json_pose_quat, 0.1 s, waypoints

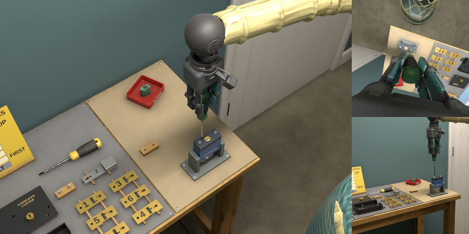R 515 238 307, 0 -2 -100, -33 94 -2, 31. Camera -180 530 1262, 57 -18 -80, -31 -95 0
{"arm": {"position": [0.515, 0.238, 0.307], "rotation": [0.001, 0.166, -0.986, 0.010], "gripper": 0.031}}

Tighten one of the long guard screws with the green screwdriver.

{"arm": {"position": [0.514, 0.238, 0.309], "rotation": [0.000, 0.162, -0.987, 0.010], "gripper": 0.017}}
